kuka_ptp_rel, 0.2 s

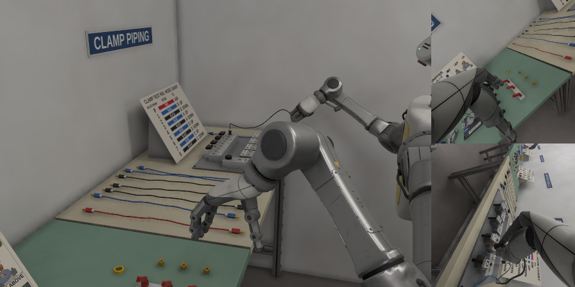R joints 13 59 24 82 -87 81 74, 592 -545 984, 70 -11 -71, 16 99 0, 0, tips 16 38 134, 17 60 136, 7 49 68, -11 47 60. L joints -12 70 47 135 81 -97 27, 403 528 1052, 0 0 -100, -100 0 0, 104, tips 9 10 133, 25 -112 135, 7 -113 135, -11 -113 131. Torso joints 650. Base. Camera 120 1146 1469, 43 -85 -32, -89 -45 -1

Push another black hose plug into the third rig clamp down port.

R: PTP_REL {A1 7.25, A2 -1.10, A3 -4.45, A4 -3.69, A5 -2.66, A6 -0.54, A7 1.08}
R: GRIP(0.0)
